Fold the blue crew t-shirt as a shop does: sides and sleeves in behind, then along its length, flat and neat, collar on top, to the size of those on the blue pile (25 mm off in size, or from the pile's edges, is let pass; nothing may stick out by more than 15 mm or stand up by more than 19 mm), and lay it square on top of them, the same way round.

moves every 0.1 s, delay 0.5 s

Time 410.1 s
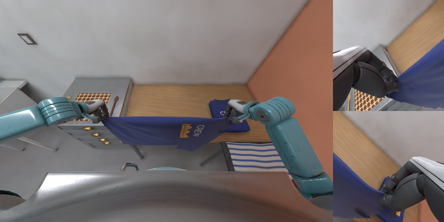C555 R573615323500600500500500600000t511532625i521545624m504549626e605597240 L424615323500600500500500400000t518465625i521449626m505450625e367557252 E500555

R500521500e501520500 L500521500e500523499
R500520500e501520500 L500521500e500523499
R500519500e502519501 L500519500e500522499
R500520500e502520500 L500519500e500522499
R500520500e501520500 L500520500e500523499
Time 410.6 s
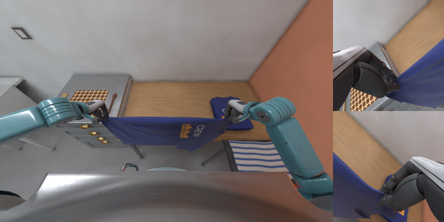C555 R573615322500600500500500600000t511532625i521545624m504549626e605597239 L424615323500600500500500400000t518465625i521449626m505450625e367558251 E500555

R500520499e501520500 L500520500e500523499
R500516499e503519502 L500517499e500522499
R500511500e503516504 L500511500e499518499
L500505500e500510500
R501501500 Le500504499
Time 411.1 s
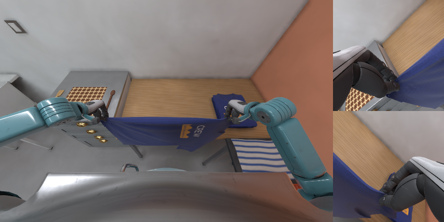C555 R573615322500600500500500600000t511532625i521545624m504549626e606596239 L424615322500600500500500400000t518465625i521449626m505450625e368559250 E500555

hold
hold
hold
hold
B501500500
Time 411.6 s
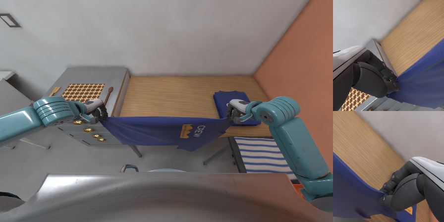C555 R573613321500600500500500600000t511532625i521545624m504549626e607594239 L424613321500600500500500400000t518465625i521449626m505450625e367558249 E500555

B508500500
B521500500
R500501503 B536500500
B548500500
B554500501
